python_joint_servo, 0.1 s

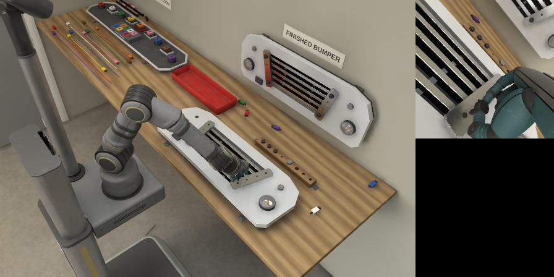R joints 55 19 10 119 59 27 -97, 408 -238 92, 0 0 -100, 100 1 0, 7, tips 15 25 90, 15 52 92, 6 38 53. Torso joints 572. Base. Camera -223 -861 1162, 44 56 -70, 79 -62 0
arm.servo_j([0.965, 0.338, 0.174, 2.082, 1.028, 0.473, -1.698])
arm.gripper.move(0.007)
arm.move_thumb(0.015, 0.025, 0.090)
arm.move_index(0.015, 0.052, 0.092)
arm.move_middle(0.006, 0.038, 0.053)
torso.move(0.572)
base.move(0.000, 0.000, 0.000)

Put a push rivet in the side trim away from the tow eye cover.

arm.servo_j([0.970, 0.352, 0.179, 2.080, 1.041, 0.465, -1.717])
arm.gripper.move(0.000)
arm.move_thumb(0.015, 0.029, 0.089)
arm.move_index(0.015, 0.048, 0.090)
arm.move_middle(0.006, 0.037, 0.053)
